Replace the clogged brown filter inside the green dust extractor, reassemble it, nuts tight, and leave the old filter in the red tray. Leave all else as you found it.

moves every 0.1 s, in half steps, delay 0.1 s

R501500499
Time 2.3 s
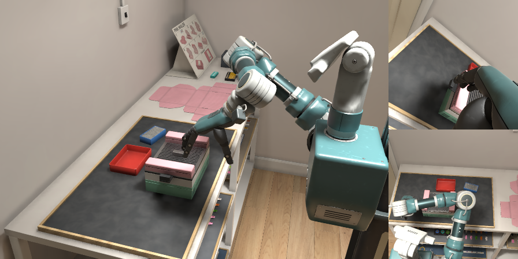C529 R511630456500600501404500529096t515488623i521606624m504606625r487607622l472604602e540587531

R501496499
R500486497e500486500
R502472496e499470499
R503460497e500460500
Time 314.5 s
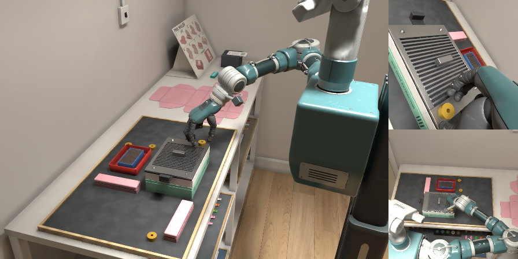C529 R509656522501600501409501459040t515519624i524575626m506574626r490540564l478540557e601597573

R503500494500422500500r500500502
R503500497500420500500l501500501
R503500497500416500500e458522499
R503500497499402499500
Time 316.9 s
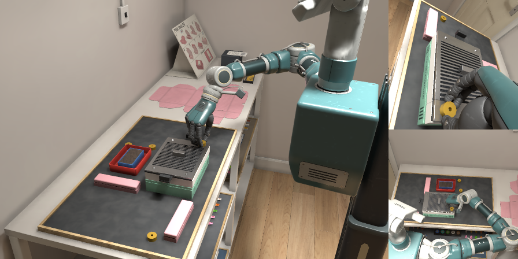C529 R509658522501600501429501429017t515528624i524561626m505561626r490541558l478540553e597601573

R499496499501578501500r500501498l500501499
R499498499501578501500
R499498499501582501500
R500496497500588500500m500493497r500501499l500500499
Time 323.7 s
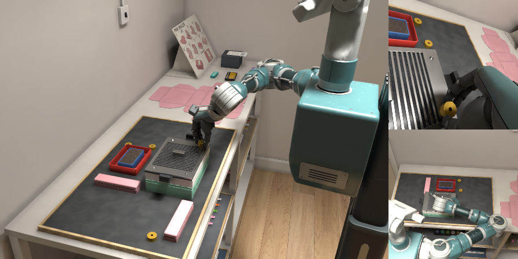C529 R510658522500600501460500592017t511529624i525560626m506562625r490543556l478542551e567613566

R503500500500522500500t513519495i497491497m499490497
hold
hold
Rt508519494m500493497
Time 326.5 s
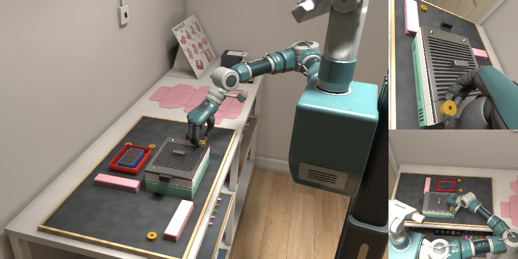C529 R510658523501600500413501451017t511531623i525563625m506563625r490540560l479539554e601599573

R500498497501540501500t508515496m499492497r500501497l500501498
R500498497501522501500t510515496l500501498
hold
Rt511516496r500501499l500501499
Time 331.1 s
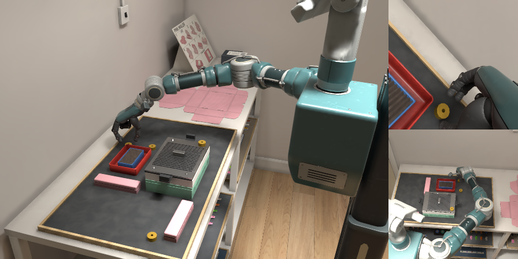C529 R442674553501600500400501502040t515519624i524574625m506574625r490540566l479539559e547609556

R503518497t500503500i500498500m500498500
R503516497t500504500
R500510497t500502500
R500506497t500504500i500498500m500498500
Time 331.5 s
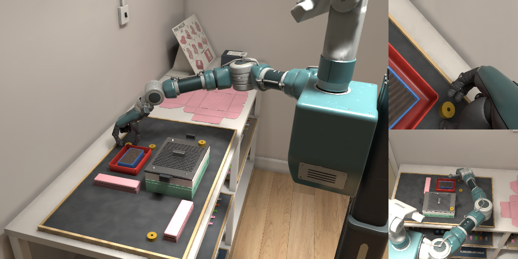C529 R442678553501600500400501502036t515522624i524572625m506573625r490540566l479539559e546611556

Rt500500501i500499500m500499500
R503498497
Rt500501500i500497500m500497500
Rt500506500i500495500m500495500
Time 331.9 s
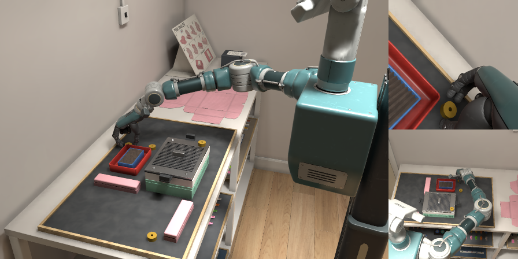C529 R442679553501600500400501502033t515523625i524571625m506571625r490540566l479539559e546611556

Ri500495500
Rt500505500i500495500m500495500
Rt500506500i500495500m500495500
Rt500506500i500495500m500495500
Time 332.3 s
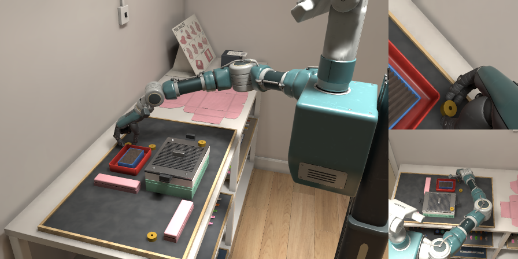C529 R442679553501600500400501502021t515528625i524565626m506565625r490540566l479539559e546611556

Rt500501500i500499500m500495500
Rt500506498i499498499m500498499
Rt501513496i499495498m500496498r500500498l500500498
Rt502520493i499492497m500494496r500500497l501500497
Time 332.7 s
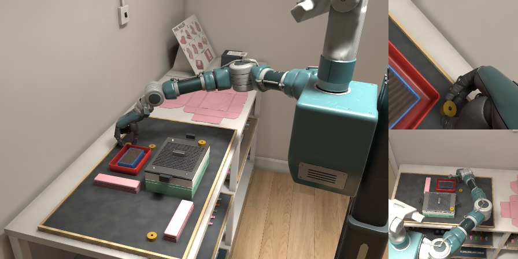C529 R442679553501600500400501502019t515529625i524564625m506563626r490540565l478539559e546611556

Ri499491498m500492497
R500492497i498490497r500500497l501501498
R500484497t501517495m500491497r500500497l501500498
R503472497l500500498
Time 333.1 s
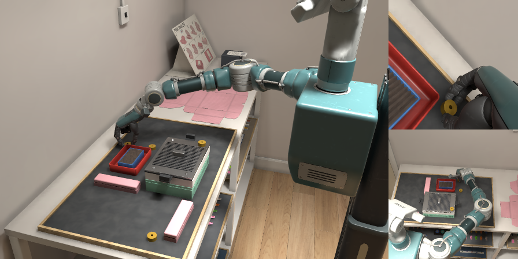C529 R442677553501600501400501502017t515531624i524564626m506563626r490540562l479540556e546611556

R503468497r500500497l500500498
R501478499
R500490497r500501497l500501498
hold
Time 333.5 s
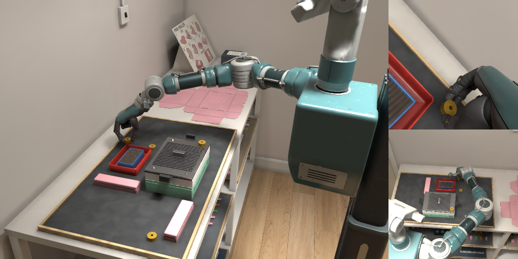C529 R442673553501600501400501502018t515531624i524563625m506563625r490540559l478540553e547609557

R502498496
R503498497501498501500r500501499l500501498
R509486495501490501500
R513474490499480501500
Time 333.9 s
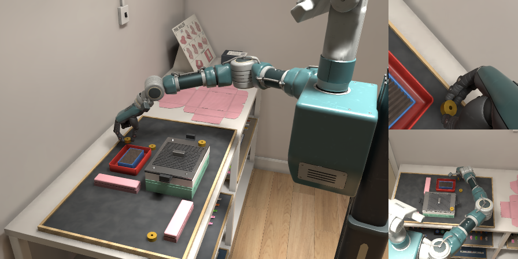C529 R442673552500600501400500501018t515531624i524563625m506563625r490541557l478541552e547609557

R522466485499468501500r500501499
R530464482500454500500
R540466479501438499500e515498510
R547468474499428499500
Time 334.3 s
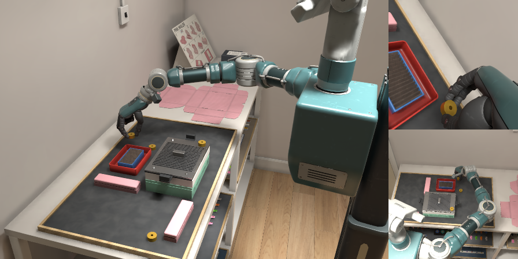C529 R449665549500600501406500466018t515531624i524563625m506563625r490542556l478542551e552608560

R548470472499422499500
R550474472500420500500
R549476470500420500500
R550478472499422499500e479498487
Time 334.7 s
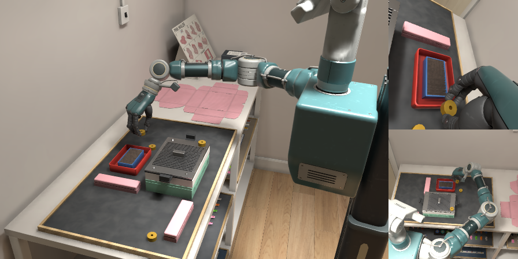C529 R459659544499600501440500420018t515531624i524563625m506563625r490542556l478542551e552610560

R550478472500422497500e474492484
R550476472500422497500e469490482
R550476472500422497500e469488482
R549476473501422499500e474484484
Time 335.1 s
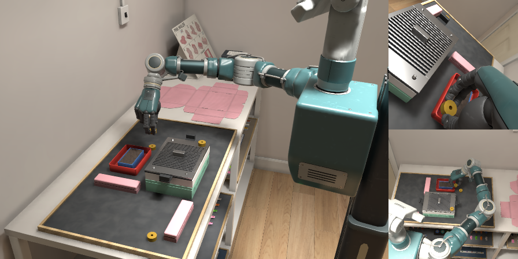C529 R469655538499600500495500400018t515531624i524563625m506563625r490542556l478542551e548607557

R545480474501426499500
R542482474500432497500
R537490478500440497500
R534496481501448499500
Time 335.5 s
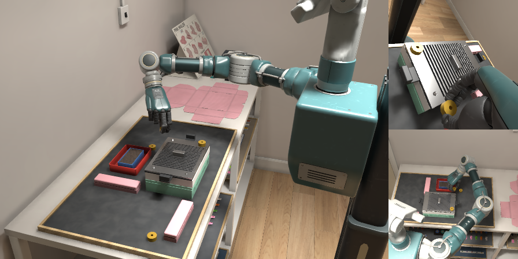C529 R478651533499600500545500411018t515531624i524563625m506563625r490542556l478542551e544606555

R529500484501456499500
R524504485501464499500e493488496
R519510488501472499500e494482497
R514512492501480499500e494484497
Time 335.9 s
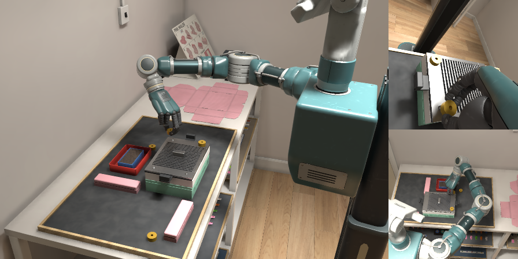C529 R483652531499600500566501425018t515531624i524563625m506563625r490542556l478542551e543605555

R507512493499488499500e493490496
R503508494e494490497
R503504497
hold
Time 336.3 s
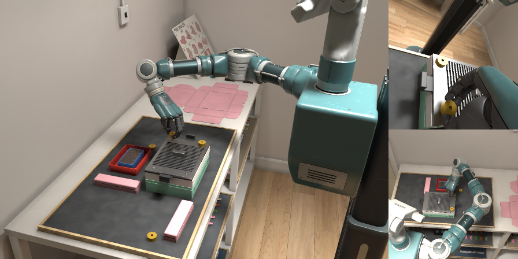C529 R484654530500600500572500430018t515531624i524563625m506563625r490542556l478542551e543601554

hold
Rt503517495m499491496r499501500
R500500497
R500502497503498500500
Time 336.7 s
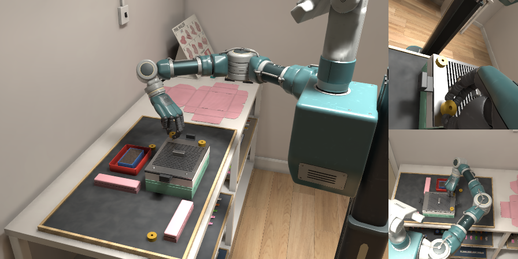C529 R484655530500600500572500430017t516530624i524564625m506562625r490543556l478542551e543601554

R500506497
R500508497500500500500
R500508497
R500506497
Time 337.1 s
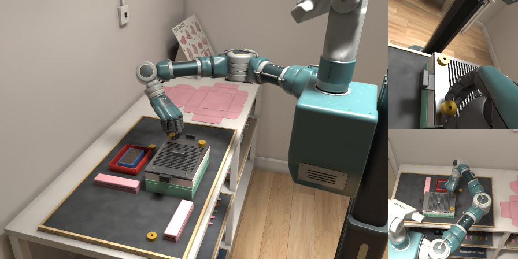C529 R484656530500600500572500431017t516530624i524564625m505562625r489543556l478542551e542602554

R502506496t501517495
R503506497
hold
hold
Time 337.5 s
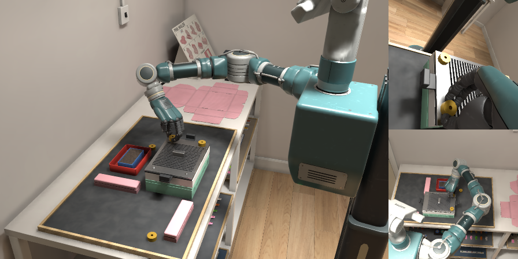C529 R484658530500600500572500431017t516531624i524564625m505562625r489543556l478542551e542603554

hold
R503500497501550501500
R504498496501600501500t500517495e568506549
R504496496499618501500
R503498494500620500500i499492498e595500551
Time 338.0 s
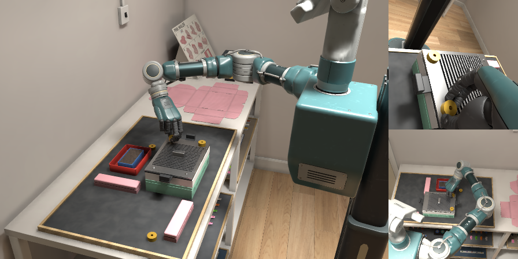C529 R485657530500600501533501405017t514530625i524563625m505562625r489543556l478542551e555604562

R502496493500620500500
R499496493500616503500e598486537
R499496493500604503500e573472525
R497496494500588503500
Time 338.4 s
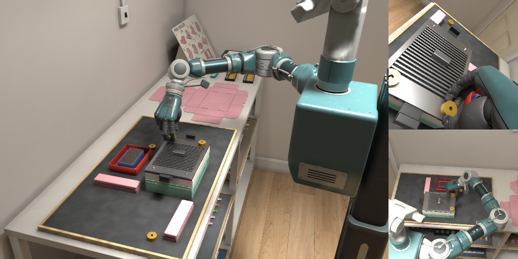C529 R485657530501600501448501414017t513530625i524562625m505562625r489543556l478542551e574600570

R497496494500580503500t504519494m500492497
R497496497500576503500
R497496497500572503500e517476503
R497496497501570501500
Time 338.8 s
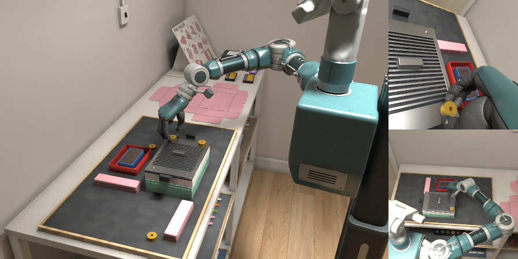C529 R485657530501600500409501458017t514529625i524562625m505562625r489543556l478542551e580596572

R499496499501572501500e492484497
R499496499501578501500
R499496499501580501500
R499496499501588501500
